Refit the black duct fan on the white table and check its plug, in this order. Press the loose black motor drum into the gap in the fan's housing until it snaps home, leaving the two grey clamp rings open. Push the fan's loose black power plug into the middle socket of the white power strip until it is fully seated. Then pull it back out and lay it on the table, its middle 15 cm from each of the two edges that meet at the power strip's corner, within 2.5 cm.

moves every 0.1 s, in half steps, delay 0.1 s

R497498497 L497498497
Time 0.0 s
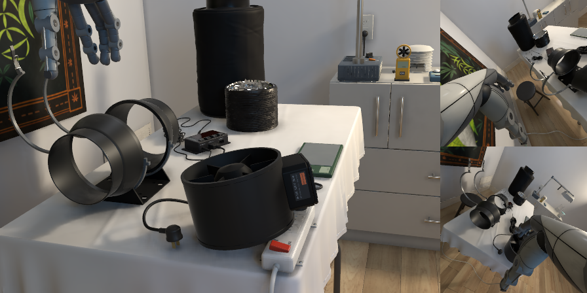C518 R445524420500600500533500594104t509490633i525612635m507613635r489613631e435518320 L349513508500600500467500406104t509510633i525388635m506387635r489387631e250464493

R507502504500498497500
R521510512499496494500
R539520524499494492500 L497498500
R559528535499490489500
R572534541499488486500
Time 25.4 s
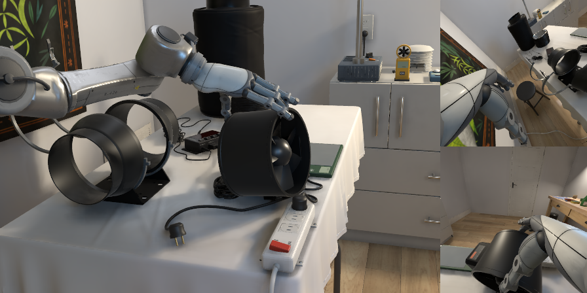C518 R510566500541583538584482448104t508487631i527642618m512620636r484644617e407540429 L349512508500600500467500406104t509510633i525388635m506387635r489387631e250464493

R479500462508496496500
R478502464507496495500
R479504465507496495500
R481506466508496496500
R482506465508494496500
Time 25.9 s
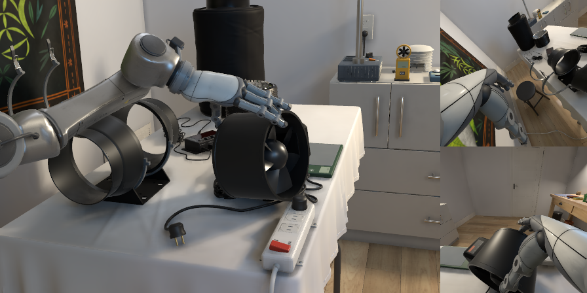C518 R505567492542578545585483450104t508486631i527642618m512620636r484644617e403557418 L349512508500600500467500406104t509510633i525388635m506387635r489387631e250464493

R483508463508494496500
R485508465510496498500t500503501m500491502
R485508465508498499500t500501500m501490502
R487510466510500500500t500500499m501489501
R487510466511500499500m501489501
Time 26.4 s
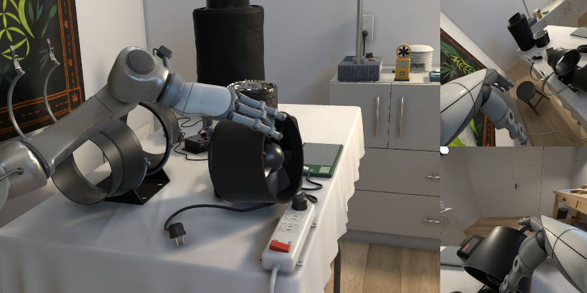C518 R502569483542574553586485452104t508483630i527642619m513615638r484644617e399568409 L349512508500600500467500406104t509510633i525388635m506387635r489387631e250464493

R487510466511498499500t501505501
R485510465510498500500t502507501i500502498m500491501
R484510466510498500500
R484510469511500499500
R487510474511500499500i500503497e489520473
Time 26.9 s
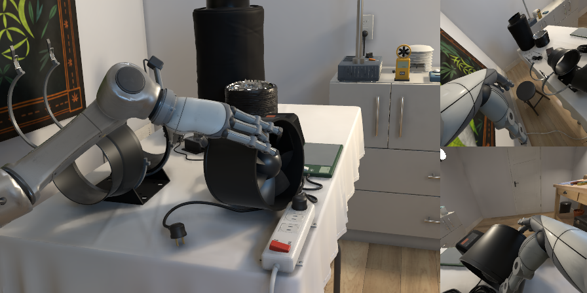C518 R498573475541568561587491452104t509488630i528641619m514605638r484644617e394576401 L349512508500600500467500406104t509510633i525388635m506387635r489387631e250464493

R489506478508500499500
R493502486
Ri499504496
hold
hold
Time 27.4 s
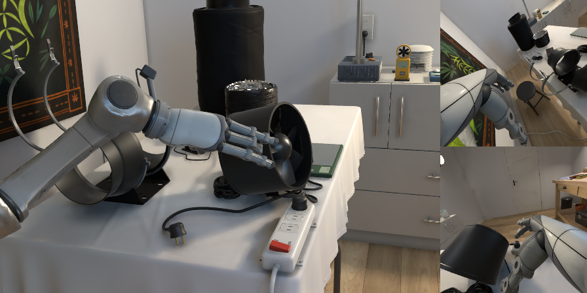C518 R497574471542565564587492451104t509489630i528640619m514604638r484644617e393578397 L349512508500600500467500406104t509510633i525388635m506387635r489387631e250464493

hold
hold
hold
hold
hold
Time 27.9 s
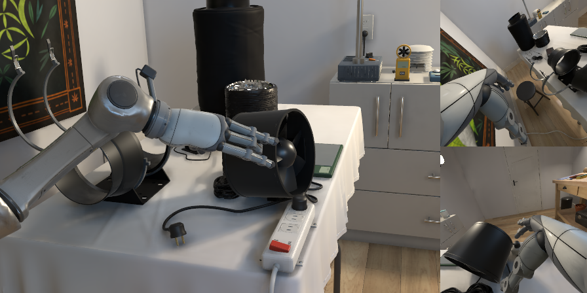C518 R497574471542565564587492451104t509490630i528641619m514604638r484644617e393578397 L349512508500600500467500406104t509510633i525388635m506387635r489387631e250464493

hold
Rt500498500m501500500
Rt499490498i499505495m500509496r501500499
Rt497480493i498503494m499521490r502500497
Rt497477488i497502493m496531481r504500495
Rt498482488i497501495m496528482r504500493
Ri499501496m497515488r503503493
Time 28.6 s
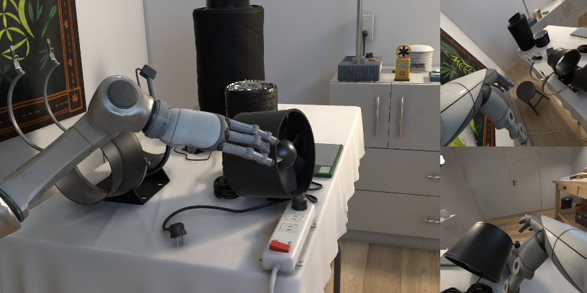C518 R497574471542565564587492451104t506465619i525643613m510634621r488643613e393578397 L349512508500600500467500406104t509510633i525388635m506387635r489387631e250464493

Rt500496495i500499499m497509491r501501495
Rr500500498
hold
R498494499t500501500i500498502m499497503r500497503
R504480508494502501500t500504503i500495505m499495505r500495505
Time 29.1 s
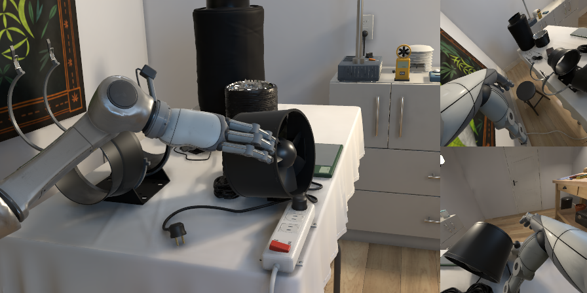C518 R497574471542565564587492451104t506462615i525642612m507642613r489643609e393578397 L349512508500600500467500406104t509510633i525388635m506387635r489387631e250464493

R511462522490504502500m500495505r500495505
R520442539483506505500t500503502i500499501m500499500r500496503
R525432551478506505500t499508505i500497501m500498500
R526442557477506507500t500500499i500499501m500499501
R526462557479506506500t500498499
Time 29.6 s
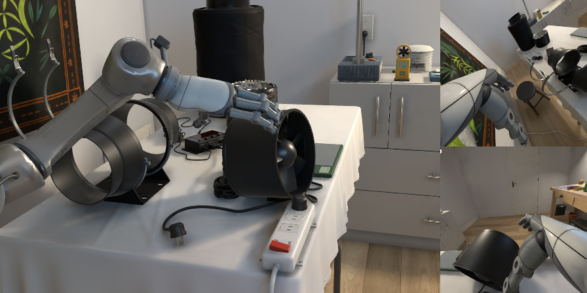C518 R503562482541575551585488449104t506468620i525636617m506637617r489637614e402562413 L349513508500600500467500406104t509510633i525388635m506387635r489387631e250464493

R527474558482506503500m500500501
R526484557482506503500
R522494552486504501500
R518506541492502501500
R515518525496502502500
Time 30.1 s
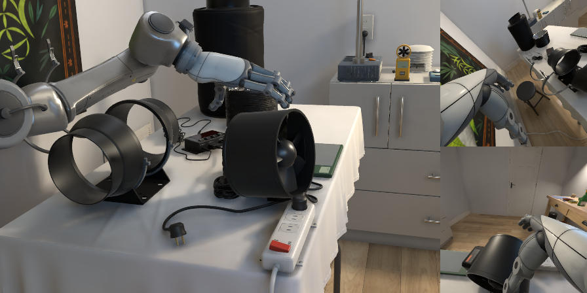C518 R510560496541583537583483447104t506465618i525637617m507637618r489637614e408539428 L349513508500600500467500406104t509510633i525388635m506387635r489387631e250464493

R511522514
R508522509
R505518507
R505514504
R504514501
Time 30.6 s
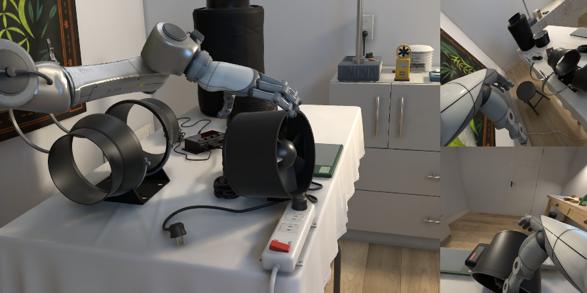C518 R514566500540584536583483446104t506465618i525637617m506637618r489637614e409528433 L349512508500600500467500406104t509510633i525388635m506387635r489387631e250464493

hold
hold
hold
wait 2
R492496494t500503502i500497503m500497503r500497503
Rt500504504i500495505m500495505r500496504
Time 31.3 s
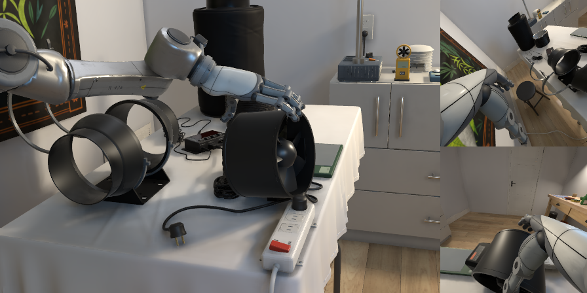C518 R515568501540584537583484446104t506465618i525637617m507637618r489637614e409523435 L349512508500600500467500406104t509510633i525388635m506387635r489387631e250464493

Ri500495504r500496504
Rt500503504i500494505m500495504r500495504
Rt501506504i500494504m500494504r500495504
Ri500495504m500494504r500495504
Ri500495504m500495504r500496504
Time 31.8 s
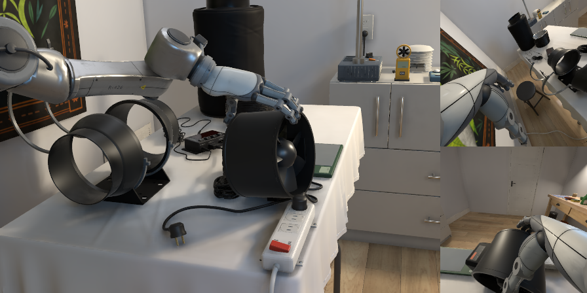C518 R515568501540584537583484446104t507471624i525628625m506628626r489630621e409523435 L349512508500600500467500406104t509510633i525388635m506387635r489387631e250464493

Rt500499500i500495504m500495504r500495504
Rt500496497i500494504m500495503r500495504
Ri500493504m500494503r500494504
Ri500494504m500495503r500494504
Ri500499500m500496503r500494503
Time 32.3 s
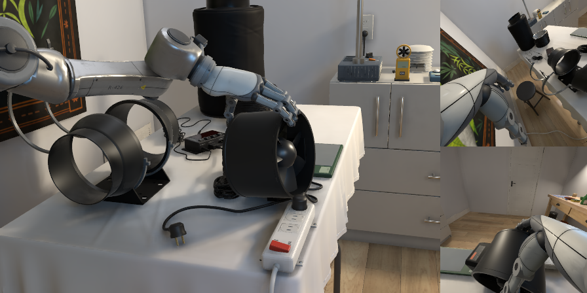C518 R515568501541584537583483446104t507476626i525621631m506620631r489622627e409523435 L349512508500600500467500406104t509510633i525388635m506387635r489387631e250464493

Rt499492496m500496503r500494503
Rm500495503r500499500
R492496494m500494502
Rm500494501
Rt500504503i500498501m500498500
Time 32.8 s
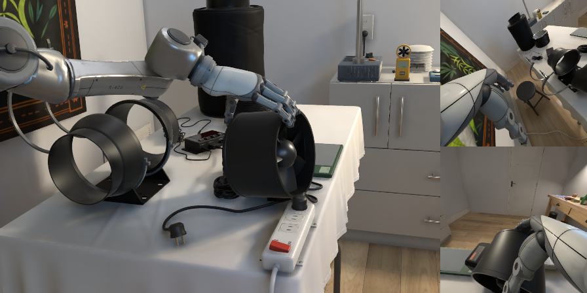C518 R515568500540584537583483447104t506468622i525621630m506613635r489619628e409523435 L349512508500600500467500406104t509510633i525388635m506387635r489387631e250464493

Rt499516509i499491503m500495501r500497501
Rt499530512i499483505m500490501r500495501
R491496495t498540510i499476505m500486501r500493502
Rt498537508i499476505m500487501
Rt500544505i498466508m500478499
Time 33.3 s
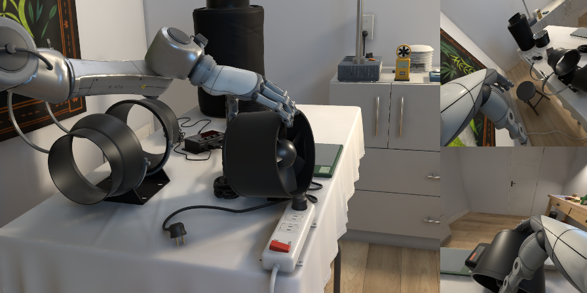C518 R515567501540584537583484446104t507480629i525617631m506609635r489616629e409522435 L349512508500600500467500406104t509510633i525388635m506387635r489387631e250464493

Rt500546503
Rt499544503i498465507r500494502
Rt499541502i498463506
Rt498540502r500493502
R485500496503498500500t498539502
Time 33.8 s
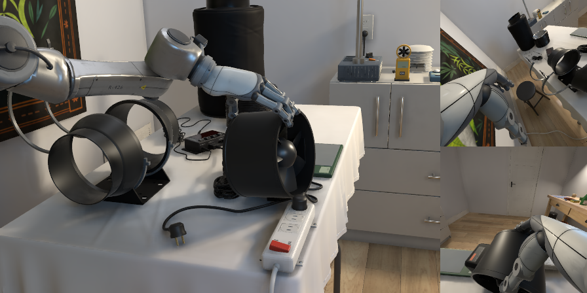C518 R515567501541583537582483446104t508486631i527619632m506608634r489617629e409523435 L349512508500600500467500406104t509510633i525388635m506387635r489387631e250464493

R480500486508496496500t498539502
R477500468514498493500t497539502m500478501
R476502460518498491500t497538501
R475504461519498490500t497538501
R475504464519498490500t497538501i496461507m500476500
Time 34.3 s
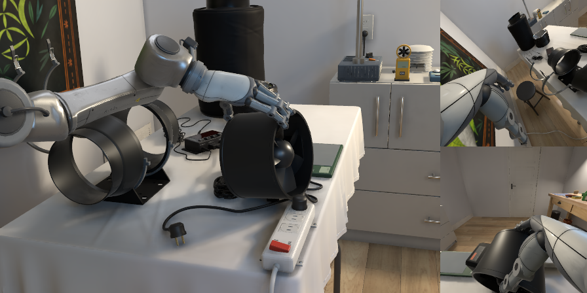C518 R511567496546576546582484446104t508487631i527620632m506610634r489618628e406550422 L349513508500600500467500406104t509510633i525388635m506387635r489387631e250464493

R475506464517498488500t496537501
R478508464517500488500t496537501
R478510461519500490500t496537501
R482512459520500491500t496537501r499490503
R484514456522502495500t496537501
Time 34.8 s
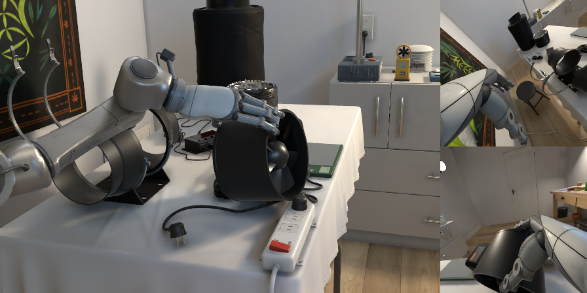C518 R505568489552561559582482446104t508486631i529620632m508610634r491618628e401567408 L349513508500600500467500406104t509510633i525388635m506387635r489387631e250464493

R486518457524504496500t496536501 L498498499
R486520460524504496500t496536501m498476501
R486524460524504496500t496536501i493461507
R488526461524504499500t496535501
R489526463524504499500t497535501 L503498497
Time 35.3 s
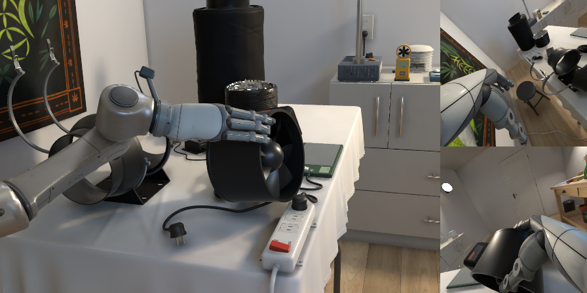C518 R500569480556544570581484444104t508486631i529620632m509610634r492618628e395578396 L348512508500600500467500406104t509510633i525388635m506387635r489387631e250464493

R488528464526504500500t497535501r498489503
R488528464527504502500t497535501
R489528466528504500500t497534501m497475501
R487528469528502500500t497534502
R487526471524502502500t497534502
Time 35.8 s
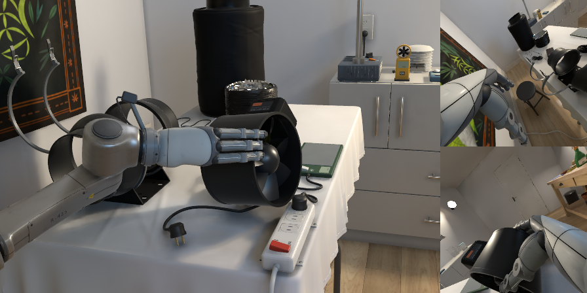C518 R496572472560524577580489441104t508486631i529620632m509610634r491618628e388585386 L349512508500600500467500406104t509510633i525388635m506387635r489387631e251464493

R492522475523504503500t498534502
R493516484518502507500t498535502i492461507r498488503
Rt498535502
Rt498535502
Rt497535502m501475500r501490503
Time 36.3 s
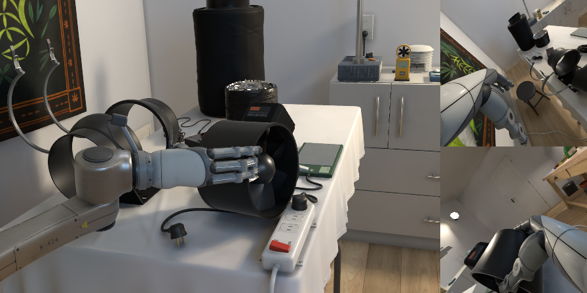C518 R495575468561514578579495440104t508486631i526619632m506610635r489617629e386587384 L349512508500600500467500406104t509510633i525388635m506387635r489387631e251464493

Rt497535502
R496502499502500501500t497535502
R494504495t497532502i495466507m500477501
R489508486502500504500t496530502i495467507m500478501
R482514480501502506500t496528502i495468507
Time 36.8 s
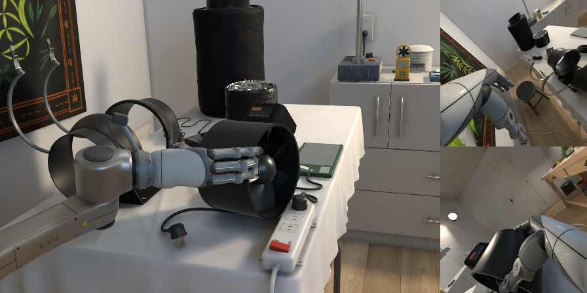C518 R494575468561514578579496439104t508485631i526620632m507610635r489617629e385587383 L349512508500600500467500406104t509510633i525388635m506387635r489387631e250464493

R481516479501502506500t496527502m500476501
R480516481502502504500t496526502i495468508m500477501
R480518481502500504500t496526502r501489503
R478518479501500506500t496525502i495468508
R477518481501500506500t495525502m501478501
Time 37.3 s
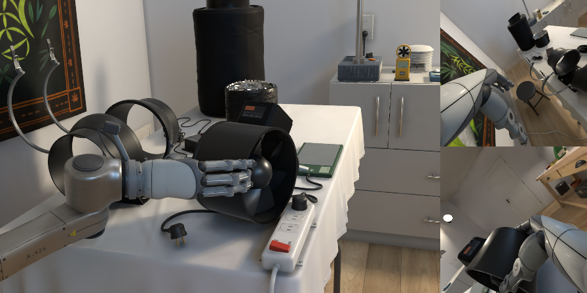C518 R491579462563514576577499436104t508486631i526622631m506610635r489618629e379590380 L349512508500600500467500406104t509510633i525388635m506387635r489387631e251464493

R478518482501500506500t495525502
R478518482498500506500t495525502i495467508m501478500
R475520483498500506500t495525502
R475520483t495525502r501489503
R477522484497500503500t495525502
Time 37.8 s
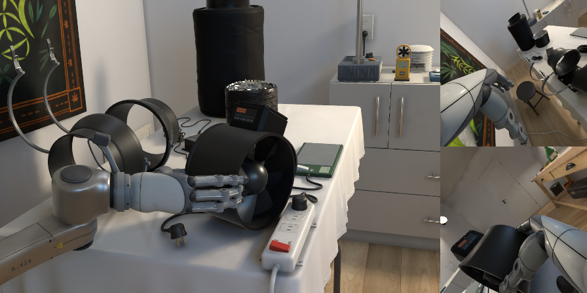C518 R487584457566514574574502433104t508485631i525623630m506610636r489617630e374592377 L349512508500600500467500406104t509510633i525388635m506387635r489387631e250464493

R479522485496500505500t495525502
R479524485t494525502r501489503e488506483
R480524486496498502500t494525502i497467508
R480524486497500503500t494525502
R480524486496500505500t494526502i498467508
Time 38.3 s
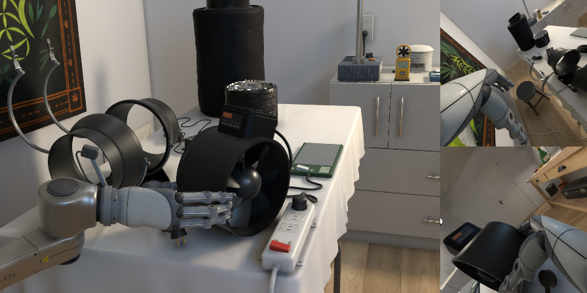C518 R483589452568515572572502431104t508483630i524621631m507610636r491615631e370594373 L349512508500600500467500406104t509510633i525388635m506387635r489387631e251464493

R482522488496500505500t494526502r499490502
R485518490t494526502
R489512494t494526502r500492502 L496498499
R493506496t494526502i498468507r500496501
Rt494527502m497477499r501498500
